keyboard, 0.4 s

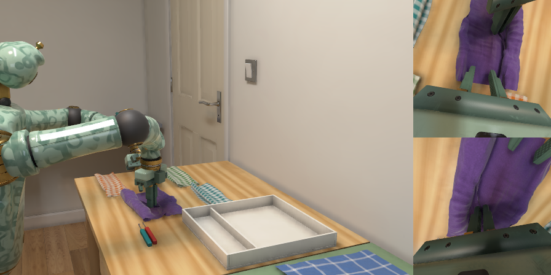R -181 504 1336, -2 100 3, 52 -2 86, 7. L -213 491 1455, 21 85 -49, -92 0 -40, 32. Base. Camera 521, 0 21 98, 100 1 0

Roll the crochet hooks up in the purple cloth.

R> a1 r3 s1 e1 x3
